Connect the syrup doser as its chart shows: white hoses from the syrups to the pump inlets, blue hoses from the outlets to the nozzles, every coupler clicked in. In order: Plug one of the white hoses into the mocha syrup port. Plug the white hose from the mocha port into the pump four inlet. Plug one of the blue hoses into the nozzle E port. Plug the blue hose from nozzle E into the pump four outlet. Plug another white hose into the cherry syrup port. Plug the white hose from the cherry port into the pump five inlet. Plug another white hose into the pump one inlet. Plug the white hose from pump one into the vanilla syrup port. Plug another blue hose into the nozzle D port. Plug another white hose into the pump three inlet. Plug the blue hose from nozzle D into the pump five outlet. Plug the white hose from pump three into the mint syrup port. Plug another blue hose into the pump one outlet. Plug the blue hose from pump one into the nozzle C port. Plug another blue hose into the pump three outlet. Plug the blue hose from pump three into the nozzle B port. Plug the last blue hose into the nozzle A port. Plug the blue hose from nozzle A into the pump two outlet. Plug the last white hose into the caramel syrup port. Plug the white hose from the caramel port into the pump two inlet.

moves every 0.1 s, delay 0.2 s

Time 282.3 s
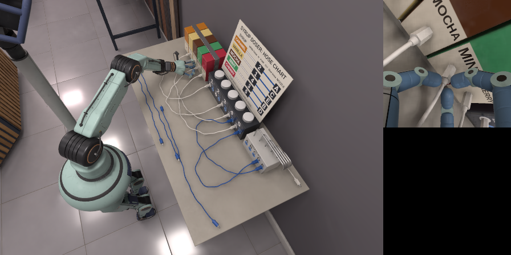C560 R497759506583542537555455430020t500481633i515508632m485509632e424675421

R478488465499492502500
R477492462498487503500
R481496465497485504500
R484498470497483505500
R485499473496482505500
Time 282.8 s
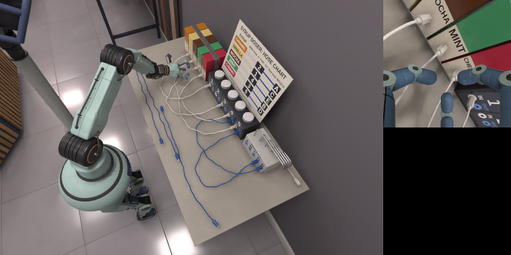C560 R486752492577544546564455437032t500476633i521512632m479512633e423654413

R485500473496482504500
R486500473496483504500
R486501473496482504500
R486501474496482503500
R486501475495482503500
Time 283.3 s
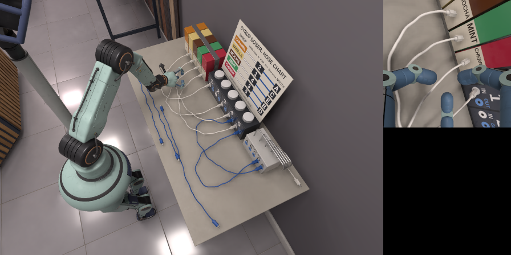C560 R477751477555553564583457464032t500476633i521512632m479512633e428640401

R486501475495482503500
R486501474495482503500
R485501474495481502500
R485501474495481502500
R486501475494481502500
